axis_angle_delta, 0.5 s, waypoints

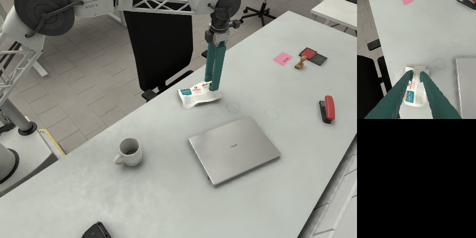R 525 987 835, -4 15 -99, 89 -45 -10, 33. Camera 943 306 1535, -41 45 -79, 70 71 4

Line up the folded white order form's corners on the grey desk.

position: -1.2 -1.9 1.1; rotation: -0.25 -0.97 0.01 5.9
